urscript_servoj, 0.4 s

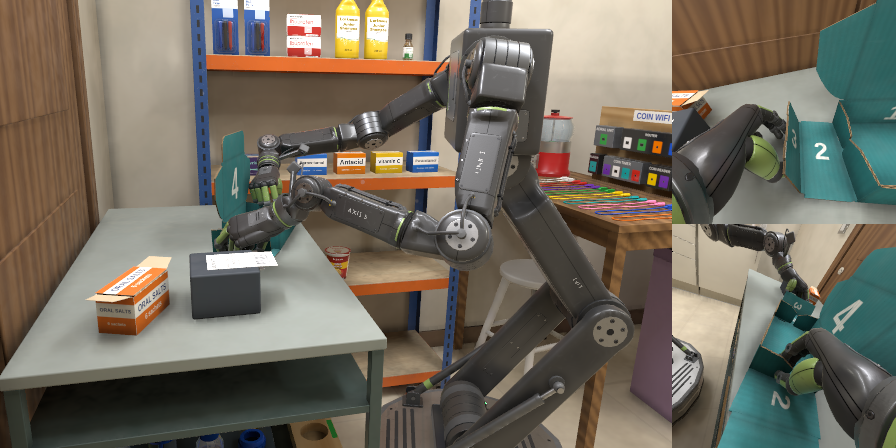R joints 55 22 -53 47 107 -81 -77, 518 -107 33, -22 27 -94, 5 96 26, 0, tips 15 39 124, 24 53 125, 6 52 126, -10 42 55, -22 42 50. L joints 7 27 -17 105 16 -51 57, 523 200 25, 30 -45 -84, -92 -38 -12, 41, tips 14 -19 124, 24 -75 125, 6 -75 125, -10 -40 66, -21 -39 60. Torso joints 422. Base. Camera 215 1235 372, 10 -96 -26, -99 -11 2
servoj([0.9543, 0.3910, -0.9289, 0.8134, 1.8648, -1.4057, -1.3391]) # right
rq_move(255) # right
set_thumb([0.015, 0.039, 0.124]) # right
set_index([0.024, 0.053, 0.125]) # right
set_middle([0.006, 0.052, 0.126]) # right
set_ring([-0.010, 0.042, 0.055]) # right
set_little([-0.022, 0.042, 0.050]) # right
servoj([0.1264, 0.4716, -0.2885, 1.8330, 0.2789, -0.8882, 0.9899]) # left
rq_move(147) # left
set_thumb([0.014, -0.019, 0.124]) # left
set_index([0.024, -0.075, 0.125]) # left
set_middle([0.006, -0.075, 0.125]) # left
set_ring([-0.010, -0.040, 0.066]) # left
set_little([-0.021, -0.039, 0.060]) # left
set_torso([0.422])
set_base([0.000, 0.000, 0.0000])

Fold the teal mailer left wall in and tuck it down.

servoj([0.9568, 0.3527, -0.9463, 0.7175, 1.8580, -1.4329, -1.3587]) # right
set_thumb([0.016, 0.049, 0.120]) # right
set_index([0.023, 0.047, 0.123]) # right
set_middle([0.006, 0.046, 0.122]) # right
set_ring([-0.010, 0.042, 0.057]) # right
set_little([-0.021, 0.041, 0.052]) # right
servoj([0.1814, 0.4444, -0.3263, 1.9456, 0.1914, -1.0228, 0.9843]) # left
rq_move(144) # left
set_thumb([0.015, -0.018, 0.125]) # left
set_little([-0.022, -0.039, 0.059]) # left
set_base([0.000, 0.000, -0.0002])
